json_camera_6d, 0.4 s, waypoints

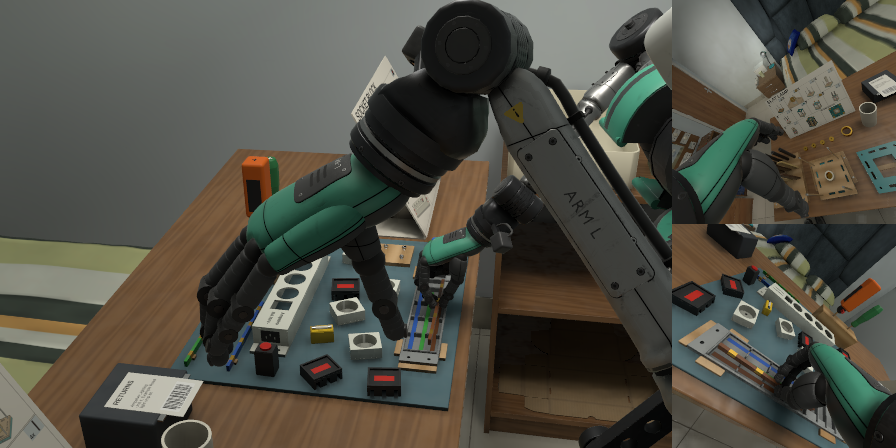R 174 128 1349, -3 88 46, -98 -12 17, 0, tips 15 40 125, 24 56 125, 6 55 126, -10 42 56, -22 42 51. L -18 71 551, 3 89 46, 100 -3 0, 96, tips 15 12 123, 21 -106 124, 4 -106 125, -13 -107 122, -28 -104 102. Base. Camera 775, -3 -89 -45
{"right": {"position": [0.174, 0.128, 1.349], "rotation": [-0.208, 0.449, -0.869, -0.978, -0.125, 0.169], "gripper": 0.000, "thumb": [0.015, 0.040, 0.125], "index": [0.024, 0.056, 0.125], "middle": [0.006, 0.055, 0.126], "ring": [-0.010, 0.042, 0.056], "little": [-0.022, 0.042, 0.051]}, "left": {"position": [-0.018, 0.071, 0.551], "rotation": [-0.010, -0.458, 0.889, 1.000, -0.029, -0.004], "gripper": 0.096, "thumb": [0.015, 0.012, 0.123], "index": [0.021, -0.106, 0.124], "middle": [0.004, -0.106, 0.125], "ring": [-0.013, -0.107, 0.122], "little": [-0.028, -0.104, 0.102]}, "base": [0.000, 0.000, 0.000]}

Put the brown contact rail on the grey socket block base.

{"right": {"position": [0.174, 0.130, 1.346], "rotation": [-0.183, 0.451, -0.874, -0.983, -0.113, 0.147], "gripper": 0.000, "thumb": [0.017, 0.056, 0.119], "index": [0.022, 0.049, 0.122], "middle": [0.005, 0.047, 0.122], "ring": [-0.010, 0.042, 0.057], "little": [-0.022, 0.042, 0.051]}, "left": {"position": [-0.018, 0.071, 0.551], "rotation": [-0.010, -0.459, 0.889, 1.000, -0.029, -0.004], "gripper": 0.096, "thumb": [0.015, 0.012, 0.123], "index": [0.021, -0.106, 0.124], "middle": [0.004, -0.106, 0.125], "ring": [-0.013, -0.107, 0.122], "little": [-0.028, -0.104, 0.102]}, "base": [0.000, 0.000, 0.000]}
